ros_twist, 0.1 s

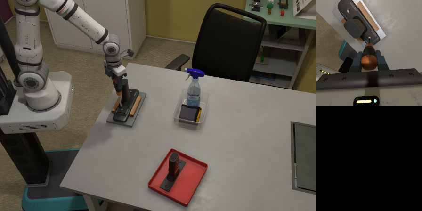R 422 5 236, 0 0 -100, 59 -81 0, 31. Base. Camera 551 -1079 1199, 4 69 -72, 100 -7 -1

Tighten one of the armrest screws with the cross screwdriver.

twist: {linear: {x: 0.000, y: 0.000, z: 0.000}, angular: {x: -0.01, y: 0.01, z: 1.97}}
gripper: {position: 0.022}
cmd_vel: {linear: {x: 0.000, y: 0.000}, angular: {z: 0.00}}
